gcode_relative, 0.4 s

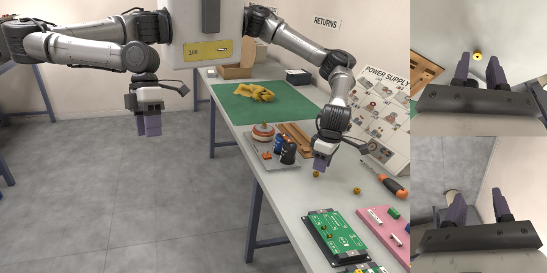R 485 -329 1110, 40 -8 -91, 90 24 37, 46. L 566 204 908, 1 0 -100, 44 -90 0, 32. Base. Camera 1048 -411 1429, -79 33 -52, 38 92 0

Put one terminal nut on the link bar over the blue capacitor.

T2 G91 G1 X-5.3 Y-2.6 Z-31.0 A0.0 B0.4 C0.0 S31.6
